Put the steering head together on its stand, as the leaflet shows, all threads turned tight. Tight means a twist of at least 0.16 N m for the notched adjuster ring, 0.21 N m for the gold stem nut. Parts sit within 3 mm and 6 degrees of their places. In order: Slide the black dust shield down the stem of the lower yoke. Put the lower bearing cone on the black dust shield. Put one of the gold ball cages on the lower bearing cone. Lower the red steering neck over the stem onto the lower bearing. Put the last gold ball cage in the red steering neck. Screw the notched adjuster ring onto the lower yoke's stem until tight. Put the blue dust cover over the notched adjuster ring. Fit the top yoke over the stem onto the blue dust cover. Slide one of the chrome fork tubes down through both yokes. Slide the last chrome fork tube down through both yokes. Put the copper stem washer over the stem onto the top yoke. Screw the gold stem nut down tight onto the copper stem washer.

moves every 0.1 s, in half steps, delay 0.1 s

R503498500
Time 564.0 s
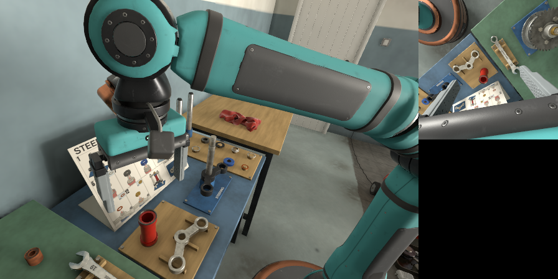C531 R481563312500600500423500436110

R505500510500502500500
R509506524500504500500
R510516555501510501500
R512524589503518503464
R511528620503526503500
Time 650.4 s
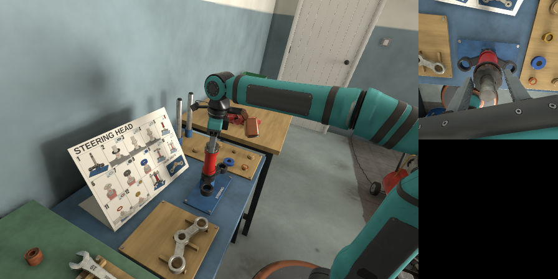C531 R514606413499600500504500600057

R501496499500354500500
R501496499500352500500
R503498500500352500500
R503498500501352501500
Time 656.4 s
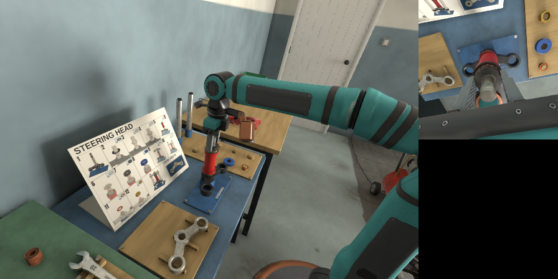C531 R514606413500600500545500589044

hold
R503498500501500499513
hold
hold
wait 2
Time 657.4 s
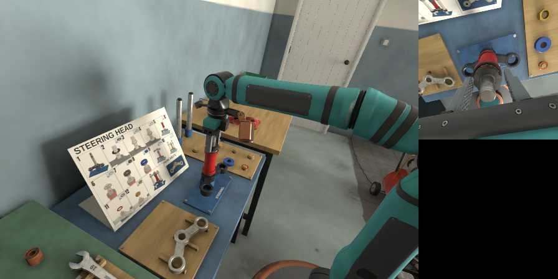C531 R514606413500600500545500589057

R501498499500380500500
R501498499500358500500
R501498499501352501500
R503498500501348501500
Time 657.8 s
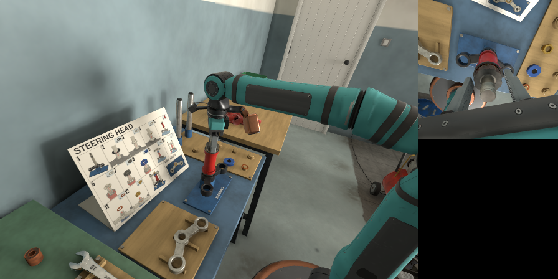C531 R514606413500600500485500599057

R503498500501348501500
R503498500500348500500
R501498499501348499500
R501498499501348499500
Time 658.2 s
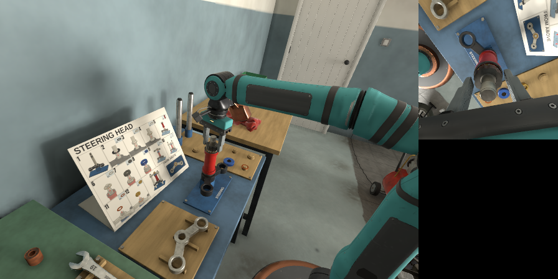C531 R514606414500600500417500556057

R503498497501348501500
R503498497501348501500
R501498499501348501500
R501496499500348500500
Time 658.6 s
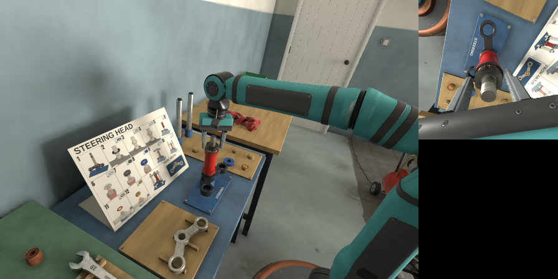C531 R514606413500600500403500476057

R501498499500348500500
R503498500500348500500
R503498500500348500500
R503496500500348500500
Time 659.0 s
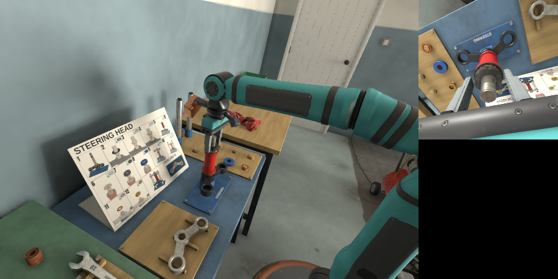C531 R514606413500600500452501412057

R501498499500352500500
R501498499500390500500
R501498499499434501460
R503498500499472501460
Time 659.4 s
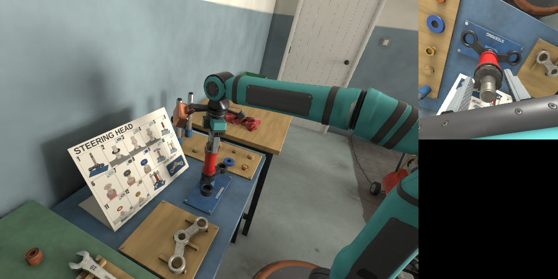C531 R514606413500600501526501403045

R501498499499492501460
R501498499500498500490
R501498499500506500490
R501498499500542500490
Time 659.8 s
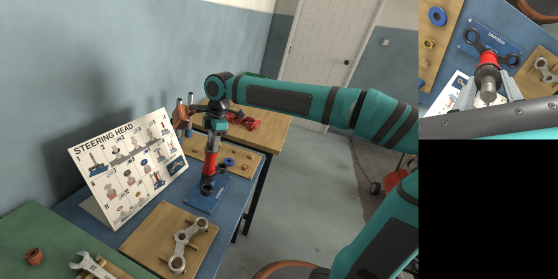C531 R514606413500600500530500404044

R501498499500586500500
R501498499500622500500
R501498499500638500500
R501498499500646500500
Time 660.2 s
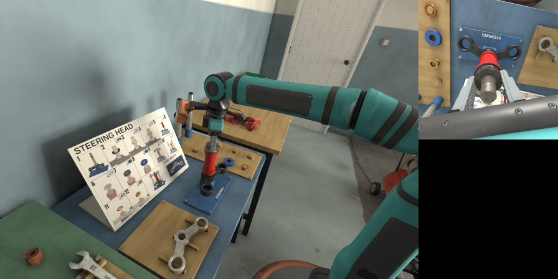C531 R514606413500600500486500401044

R503498500499648501500
R503498500499648501500
R503498500499648501500
R503498500500650500500
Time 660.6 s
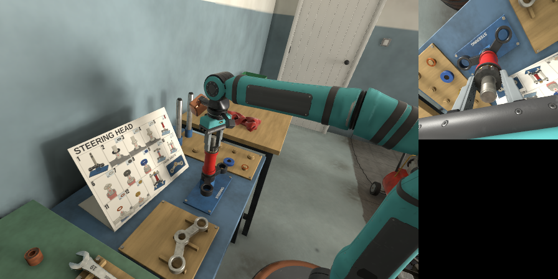C531 R514606413500600500413500450044

R503498500500650500500
R503498500499650501500
R503498500499646501500
R503498500499630501500
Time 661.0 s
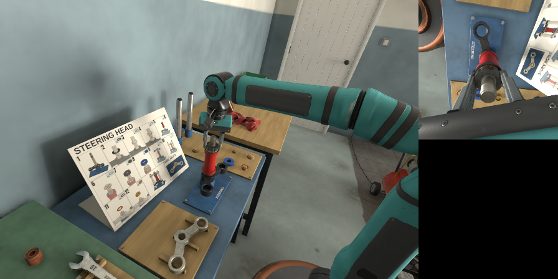C531 R514606413500600500402500519044

R503498500500612500500
R504498501501596501500
R504498501501586501500
R504498501501562501500
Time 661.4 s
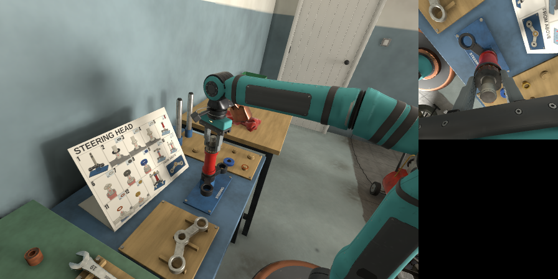C531 R514607413500600500430500572044

R504498501500538500500
hold
hold
hold
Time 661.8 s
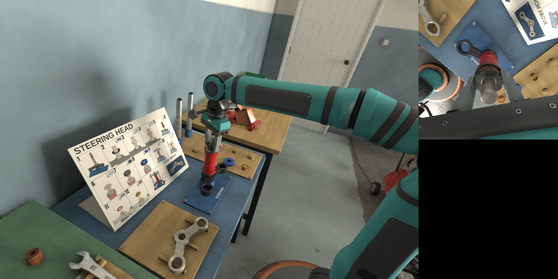C531 R513607413500600500445500583045

hold
R509498502501508499512
hold
hold
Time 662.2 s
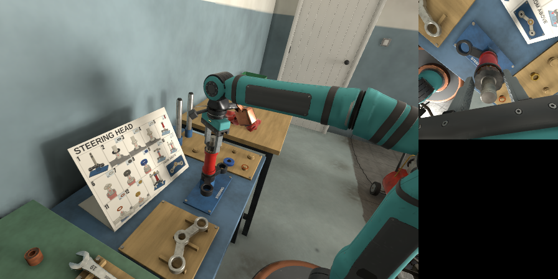C531 R514607414500600500446500584057

R501498499500504500500
hold
hold
hold
R501482499
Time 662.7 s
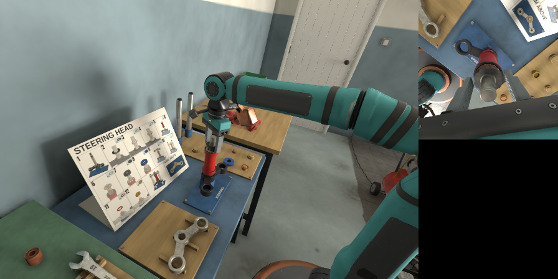C531 R514607413500600500448500585057

R503466500
R513450503
R527448508500504503500
R554470521499512504500
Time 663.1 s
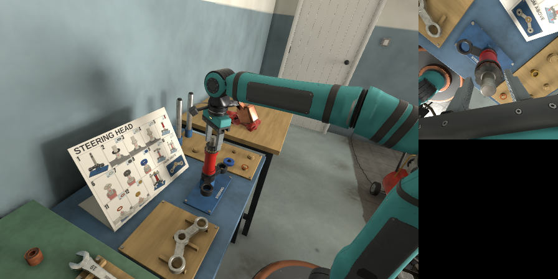C531 R515602414500600500448500585057

R579500535496522507518
R591534551495536512500
R593556564493550517500
R582568567494562522500
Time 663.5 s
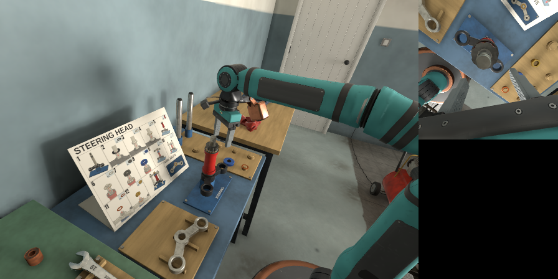C531 R524601418496600499456500590075

R572570569494570524500
R558570567497574527500
R549568568499576528500
R541568568503578527500
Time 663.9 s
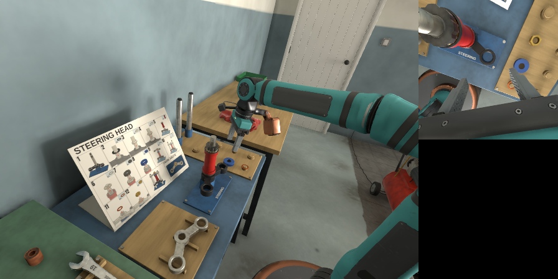C531 R536612429483599499491500600075

R537572573506578527500
R532580579509576526500
R526588585510570525500
R517594587511560521500
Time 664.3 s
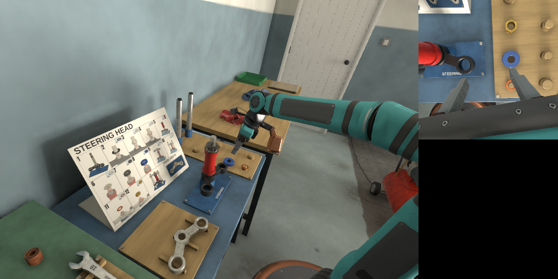C531 R541624441470595510532500595075

R509596583511548515500
R502582564509534511500
R498564541506522505500
R497536521
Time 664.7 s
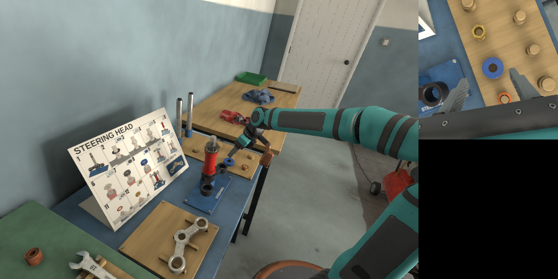C531 R543639454465591524558501581075

R499518507
R499506501
hold
hold
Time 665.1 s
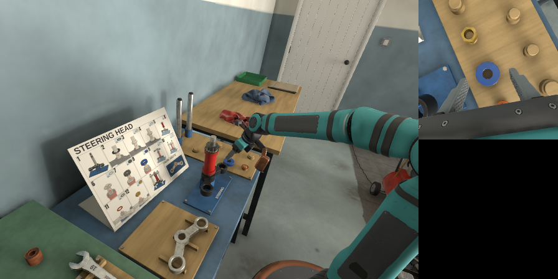C531 R543644457466590527562500578075

hold
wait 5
R496508499
R491520498
R489538501
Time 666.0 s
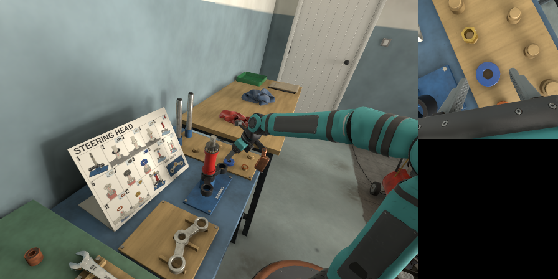C531 R543645457466590527562500578075

R487548502
R489546504
R492540503
R495526503
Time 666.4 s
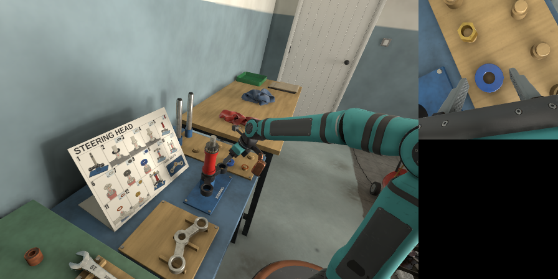C531 R541652457466590527562500578075

R496518502
hold
hold
R501500499
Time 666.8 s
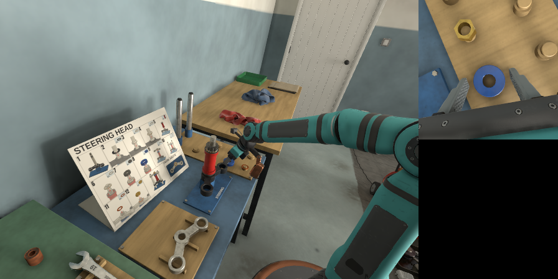C531 R540655458466590527562500578075

R501498499501500501460
R501498499501500501460
R501498499500500500460
R501498499500500500460
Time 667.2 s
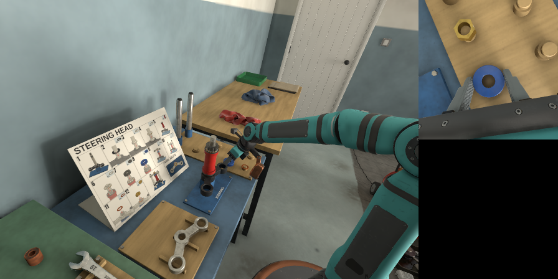C531 R540655458466590528562500578054

R501498499500500500490
R501498499500500500490
R500498497500500500490
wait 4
R501482499
R499464499
R487430494
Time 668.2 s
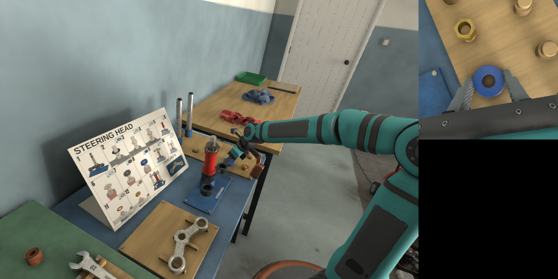C531 R540655458466590528562500578054

R475402489500498500500
R462382480500496500500
R453372472500492500500
R447370464500488500500
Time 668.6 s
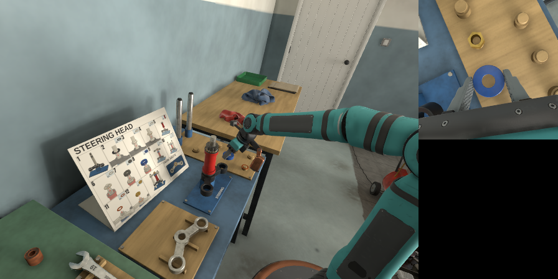C531 R537642457466590527562500579054

R444370458501486501500
R443372452500482503500
R444374448500478503500
R445378441499476501500
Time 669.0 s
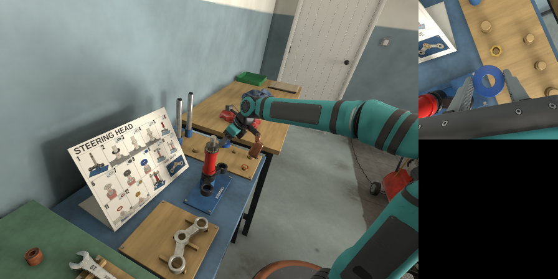C531 R527620450464590525555500583054

R448380432500474500500
R450384424500474500500
R451388417500476500500
R458396406499480501500
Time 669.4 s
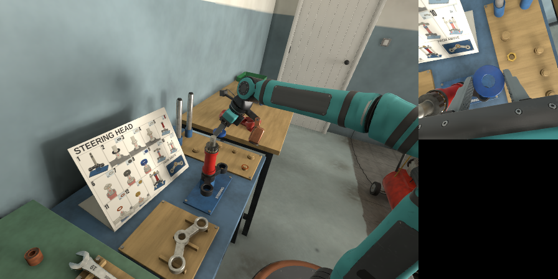C531 R520604441461590520545500589054

R463406397499482501500
R473430388500486503500
R482456388501488501500
R492488410
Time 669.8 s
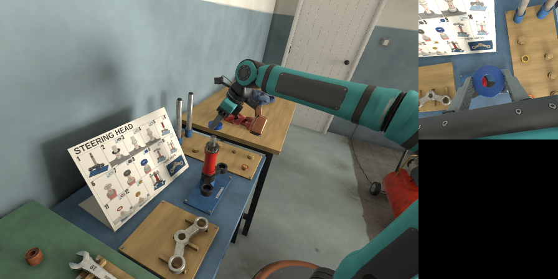C531 R513588423459590516535500594054

R498510439500494500500
R501516469
hold
hold
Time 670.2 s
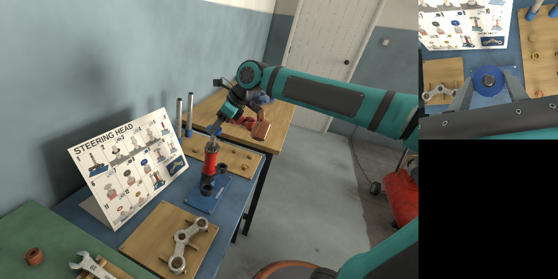C531 R513589414458590515532499595054

hold
hold
R501508499
R503518500
R503526500
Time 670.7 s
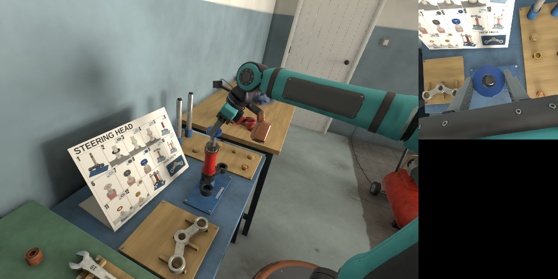C531 R513590414458590514532500595054

R503526500
R501524499
R501526499
R501534499
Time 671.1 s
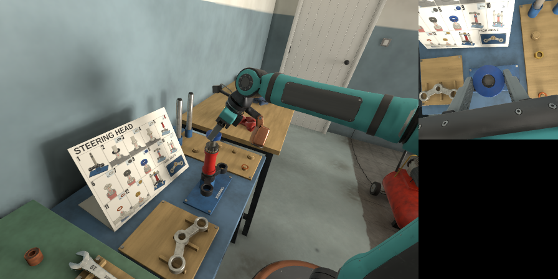C531 R513593414458590514532500595054

R501544499
R501544499
R501540499
R501532499
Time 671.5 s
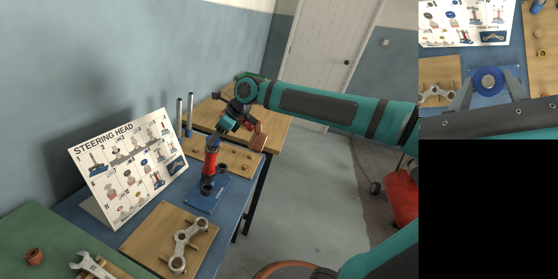C531 R513601414458590514532500595054

R501522499
R501514499
hold
hold
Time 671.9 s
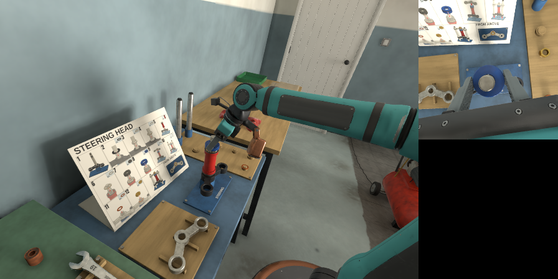C531 R513604414458590514532500595054

hold
hold
R501498499500500500517
hold
hold
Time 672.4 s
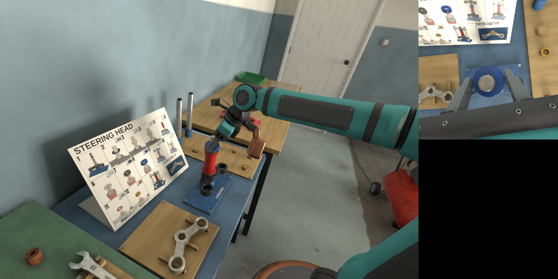C531 R513605414458590514532500595071

hold
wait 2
R515492495
R532484488
R558472468500496500500
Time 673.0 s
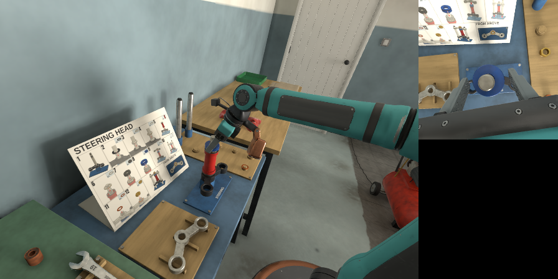C531 R513604413458590514532500595071

R573464447500492500497
R563474417499482499500
R537492391499472499500
R498516375500458497500
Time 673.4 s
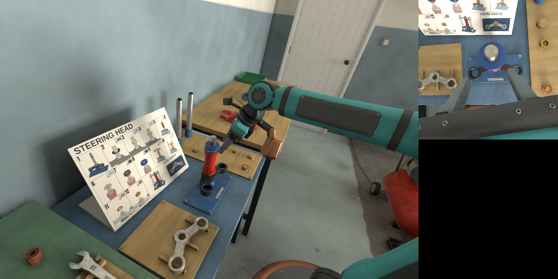C531 R523600405458590512527500596068

R471532370500444497500
R451544374498432496500
R442550382500422494500
R438554392500418494500
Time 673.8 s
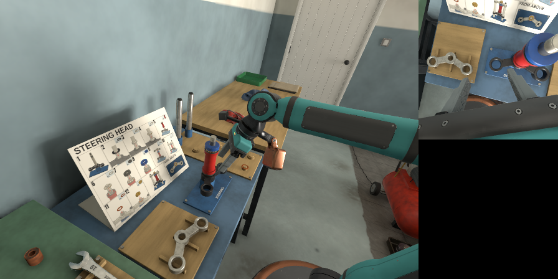C531 R518606383458591497492499600068

R437558399501414496500
R435562402500414497500
R433570403500416497500
R433580406500422497500
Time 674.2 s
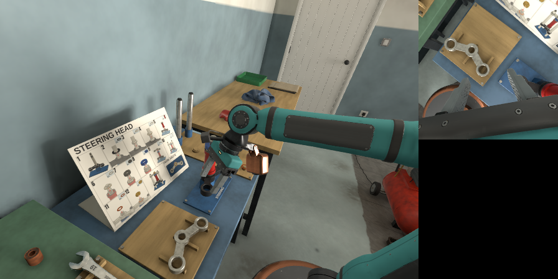C531 R509614369465592482453499588068

R434590409501430499500
R441600419501442499500
R450606429501454499500
R464594450501468499500
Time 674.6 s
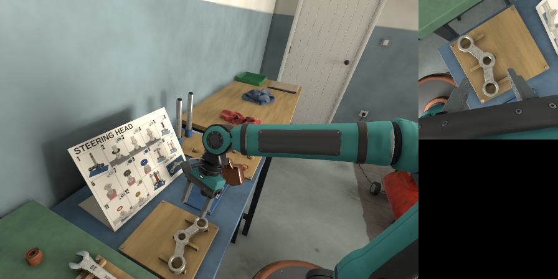C531 R499629356475593472424500566068

R478574467500480500500
R491544484
hold
R500506497500498500500
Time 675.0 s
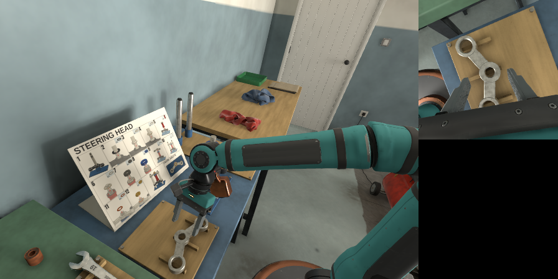C531 R495640350479593469417500556068

R501500499
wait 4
R503498500
R504498501
hold
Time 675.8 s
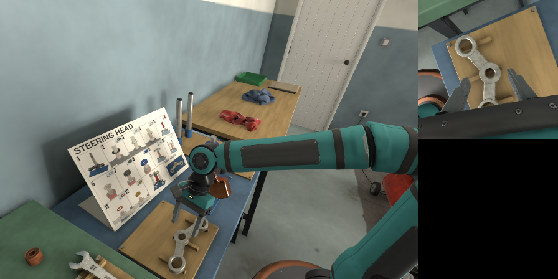C531 R495641350479593469417500556068

hold
hold
R500508497
R497522495
R494538492
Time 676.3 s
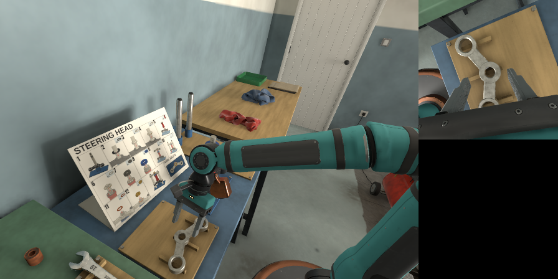C531 R496641350479593469417500556068

R492548491
R494546492
R495538493
R498526496
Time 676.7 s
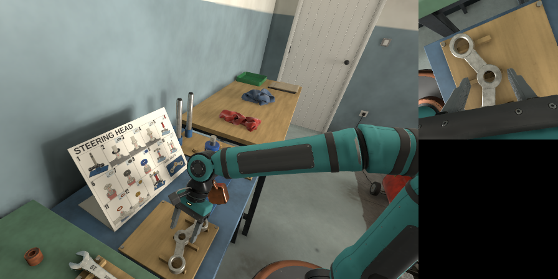C531 R494648349479593469417500556068

R500516497
hold
hold
R501500499
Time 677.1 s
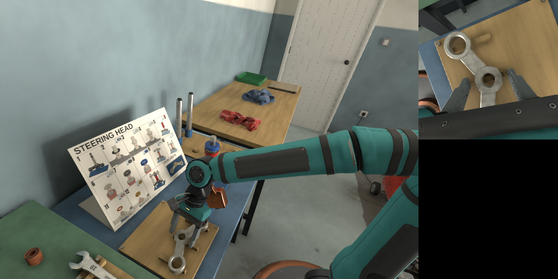C531 R494652349479593469417500556068

R501498499500498500460
R501498499500498500460
R503498500500500500460
R503498500500500500490
